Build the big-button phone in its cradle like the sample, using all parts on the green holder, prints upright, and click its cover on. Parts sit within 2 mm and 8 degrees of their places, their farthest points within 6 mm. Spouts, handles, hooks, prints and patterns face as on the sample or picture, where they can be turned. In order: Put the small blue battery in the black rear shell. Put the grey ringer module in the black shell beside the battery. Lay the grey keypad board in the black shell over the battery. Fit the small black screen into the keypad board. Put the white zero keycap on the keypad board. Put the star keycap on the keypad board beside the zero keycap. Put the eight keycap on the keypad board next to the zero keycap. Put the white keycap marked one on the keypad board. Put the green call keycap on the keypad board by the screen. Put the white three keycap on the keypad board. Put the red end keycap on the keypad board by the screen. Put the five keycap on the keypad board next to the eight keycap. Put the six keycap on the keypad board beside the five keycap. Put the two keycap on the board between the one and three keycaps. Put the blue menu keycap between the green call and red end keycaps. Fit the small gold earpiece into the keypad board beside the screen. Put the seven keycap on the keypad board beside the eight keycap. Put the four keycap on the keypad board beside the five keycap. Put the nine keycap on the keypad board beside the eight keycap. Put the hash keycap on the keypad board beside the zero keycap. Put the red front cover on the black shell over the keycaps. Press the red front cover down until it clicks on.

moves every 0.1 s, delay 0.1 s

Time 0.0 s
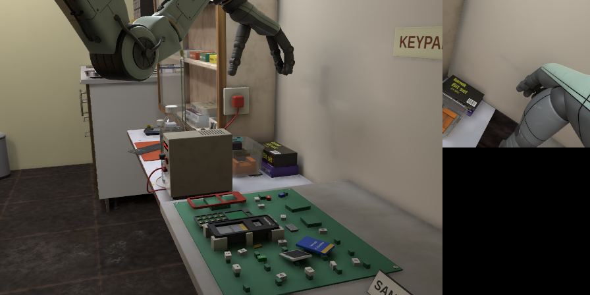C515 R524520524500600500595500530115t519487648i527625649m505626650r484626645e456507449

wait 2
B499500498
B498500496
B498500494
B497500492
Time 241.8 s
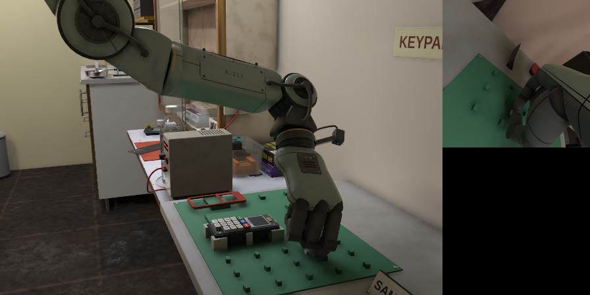C515 R534583401486599494520497402000t522543629i525567631m508554579r487551570e456494407

Rm500499502
Rm500500502r500499502
R500500500500499500500
R500500500505497497500
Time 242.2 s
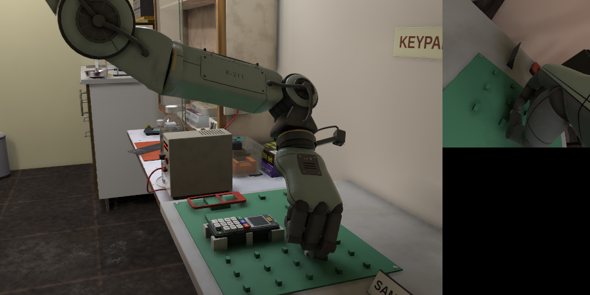C515 R534583401486599495520498402000t523543629i525567631m508553581r487549572e456494407

R499500500509495495500
R499500500507496496500
R499500500
R500502500
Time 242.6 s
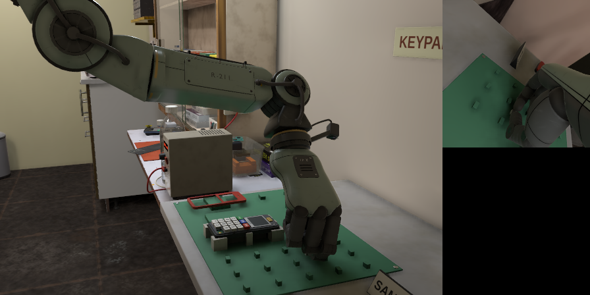C515 R534583401491600503525505403000t523543629i525566631m508553581r487549573e449498403

hold
R501501500
Rt500502499i500498499
Rt500501500i500499500
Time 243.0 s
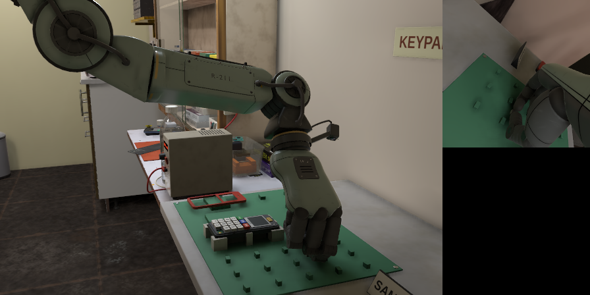C515 R534583401491600503525505403000t523543629i525566631m508553581r487549573e449498403

Rt500499500i500501500
hold
Rt500498500i500502500
Rt500496500i499506500m500500503r500499503
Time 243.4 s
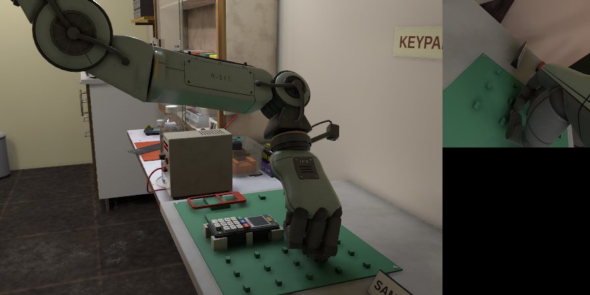C515 R534583401491600503525505403000t523543629i525567631m508553581r487549573e449498403

Rm500500506r500499505
Rt500498499m499500506r500499505
Ri500501499m499499504r500500504
Rt500501500m500500502
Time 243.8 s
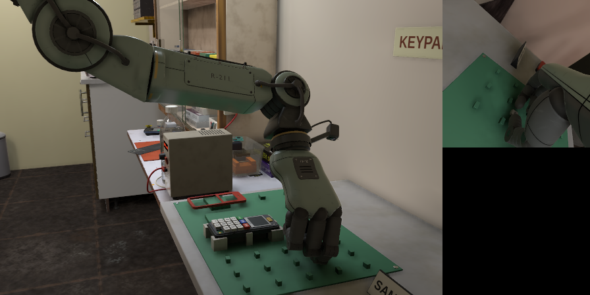C515 R534583401491600503525505403005t522539629i524573631m508553587r487548578e449498403

Rm500500502
R500499500
R500497500
R500495500
R500494500
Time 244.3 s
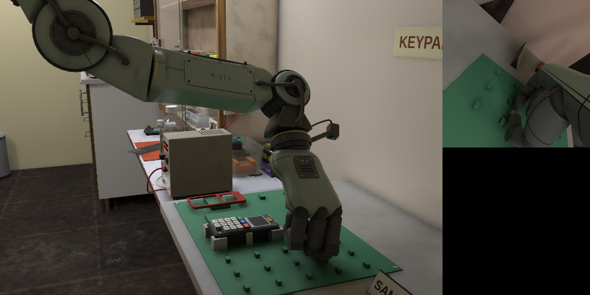C515 R534583401491600503525505403004t523540629i524573630m508552590r487548579e449498403

R500496500
R500499500500499500500
hold
hold
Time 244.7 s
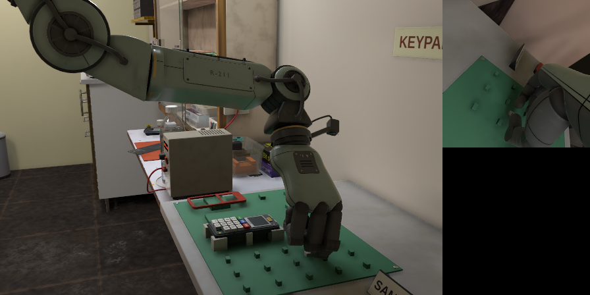C515 R534581401491600503526505403004t523540629i524573630m508552590r487548579e448498403

R500497500500497499500t500498500i500502500
R500493500500492499500
R500493500499487499500
R500495499499484499500
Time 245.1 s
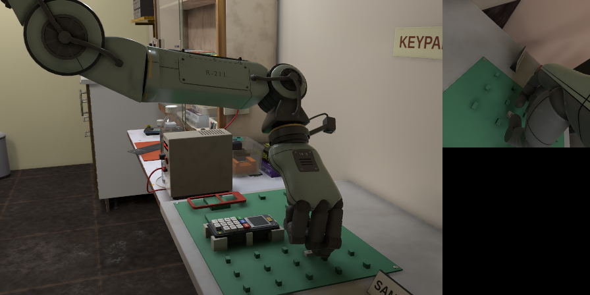C515 R534580401492600502531505405006t522539629i524575630m508552590r487548579e446500402

R500497499500483499500
R500499499500483499500
R500500499500483498500
R500500499500483498500
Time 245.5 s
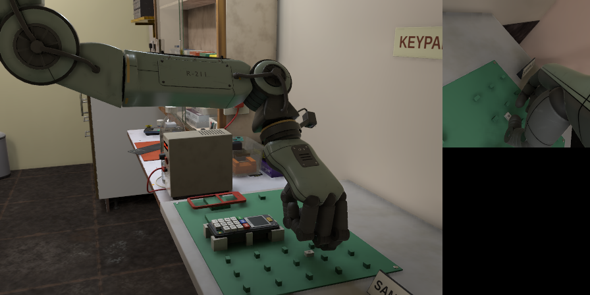C515 R534578401493600500554504416007t522538629i524575630m508552590r487548579e438502399

R500500499500483498500
R500500500500483498500
R501500500500483499500
R501500499500483499500
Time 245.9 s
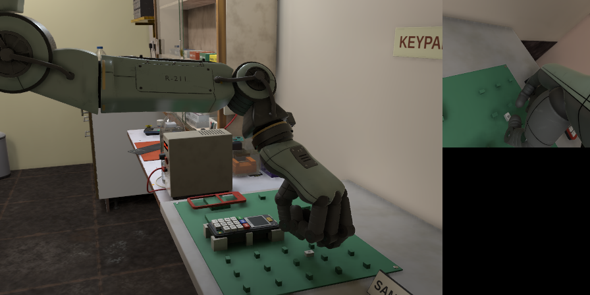C515 R534578400496600498574502433007t522538629i524575630m508552590r487548579e430504396

R500500499500483498500
R499500499501483498500
R500500499501483498500
R500500499501483499500
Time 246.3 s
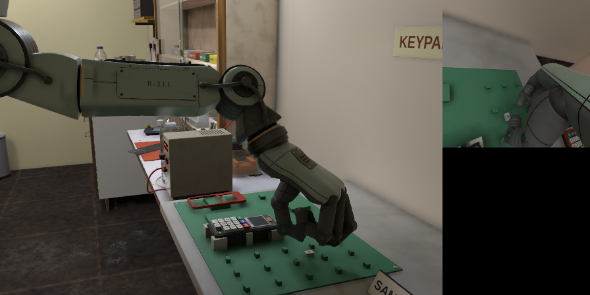C515 R535578400498600497589501455007t522538629i524575630m508552590r487548579e424506393

R500501499501483499500
R501500499501483498500
R500500499501483499500
R500500498501483499500
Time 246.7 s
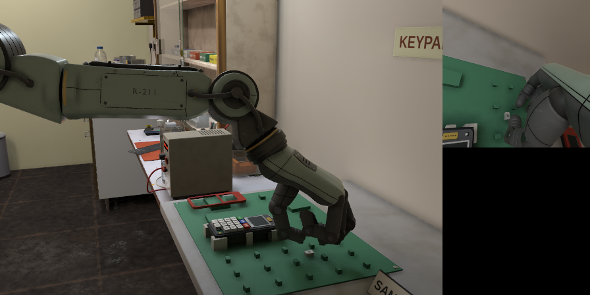C515 R535578400501600498598499480007t522538629i524575630m508552590r487548579e420506392

R500500498501483499500
R500500499501483499500
R500500499501485499500
R501500499501488499500
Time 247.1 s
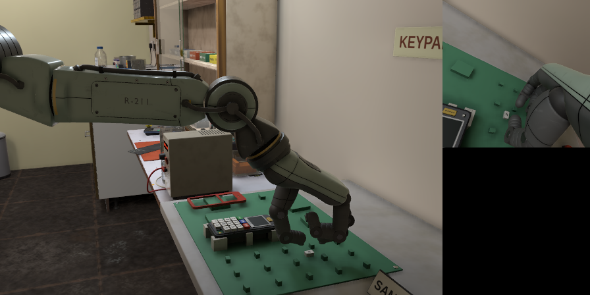C515 R535578399502600500600498506007t522538629i524575630m508552590r487548579e419506391

R500500499500493499500
hold
hold
R500500501
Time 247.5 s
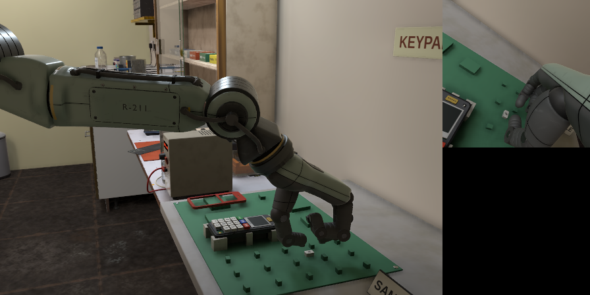C515 R535578399504600500598497518007t522538629i524575630m508552590r487548579e420506390

hold
R500502503500499500500
R499505504500498501500
R499508504500498501500
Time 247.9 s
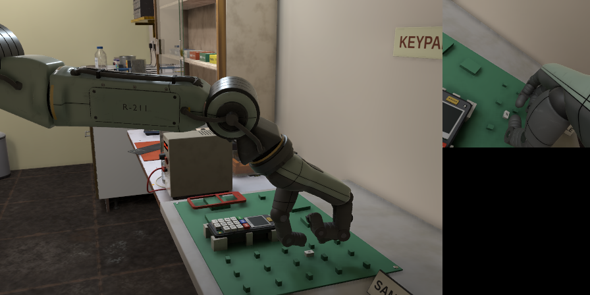C515 R535579400503600500598497518007t522538629i524575630m508552590r487548579e420506390

R500510503
R500510501
R501508500
hold
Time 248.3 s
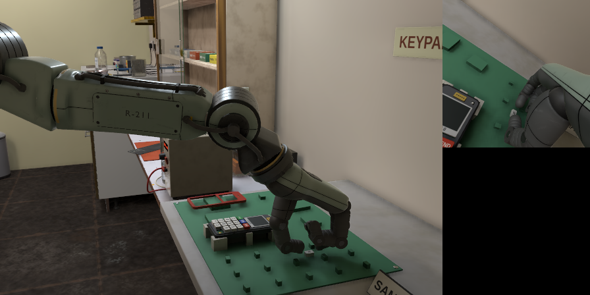C515 R535583401502600500598498520007t522538629i524575630m508552590r487548579e421506390

R500501500
hold
Rt500504500i500497500
Rt500506500i500495500
hold
